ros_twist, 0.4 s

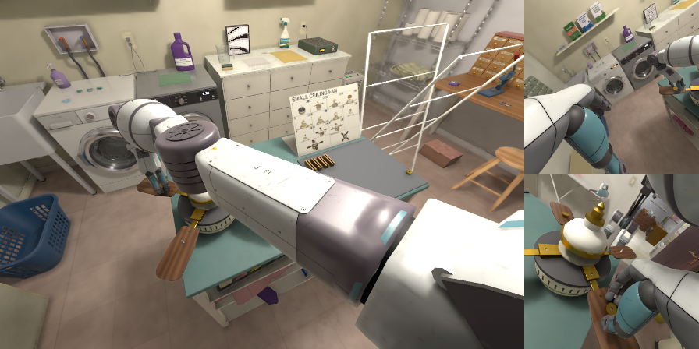R 760 99 125, 0 1 -100, -100 -2 0, 30, tips 21 33 153, 33 83 154, 9 83 155. L 455 476 558, 0 0 -100, -100 0 0, 119, tips 21 14 152, 30 -130 154, 6 -130 154. Base. Head -25 46. Camera 147 -36 689, 63 -29 -72, -42 -91 0

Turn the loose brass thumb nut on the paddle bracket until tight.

right_twist: {linear: {x: 0.000, y: 0.000, z: 0.000}, angular: {x: 0.00, y: 0.00, z: 0.00}}
right_gripper: {position: 0.029}
right_thumb: {thumb_x: 0.000, thumb_y: 0.003, thumb_z: -0.001}
right_index: {index_x: 0.000, index_y: 0.000, index_z: 0.000}
right_middle: {middle_x: 0.000, middle_y: 0.000, middle_z: 0.000}
left_twist: {linear: {x: 0.000, y: 0.000, z: 0.000}, angular: {x: 0.00, y: 0.00, z: 0.00}}
left_gripper: {position: 0.119}
left_thumb: {thumb_x: 0.000, thumb_y: 0.000, thumb_z: 0.000}
left_index: {index_x: 0.000, index_y: 0.000, index_z: 0.000}
left_middle: {middle_x: 0.000, middle_y: 0.000, middle_z: 0.000}
cmd_vel: {linear: {x: 0.000, y: 0.000}, angular: {z: 0.000}}
head: {pan: 0.00, tilt: 0.00}
